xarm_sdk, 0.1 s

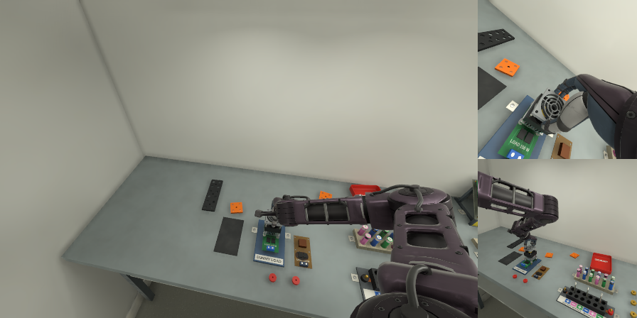R 453 -320 121, 5 6 -100, 82 -57 0, 56, tips 13 6 105, 20 74 105, 5 74 105, -9 36 47, -18 35 42. Base. Camera 128 -38 757, 69 -30 -66, -41 -91 0
arm.set_servo_cartesian([452.7, -320.3, 121.3, 179.8, -4.3, 55.1])
arm.set_gripper_position(586)
arm.move_thumb(12.8, 5.8, 104.6)
arm.move_index(20.2, 73.8, 105.4)
arm.move_middle(5.4, 74.1, 105.3)
arm.move_ring(-8.8, 35.8, 46.6)
arm.move_little(-18.4, 35.4, 42.5)
base.move(0.0, 0.0, 0.0)

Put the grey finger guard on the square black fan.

arm.set_servo_cartesian([452.6, -320.0, 118.7, 179.8, -4.3, 54.8])
arm.set_gripper_position(430)
arm.move_thumb(12.9, 18.6, 104.5)
arm.move_index(19.8, 67.0, 105.4)
arm.move_middle(5.3, 68.0, 104.9)
arm.move_ring(-9.0, 36.0, 46.4)
arm.move_little(-18.0, 35.4, 42.5)
base.move(-0.1, 0.0, 0.0)
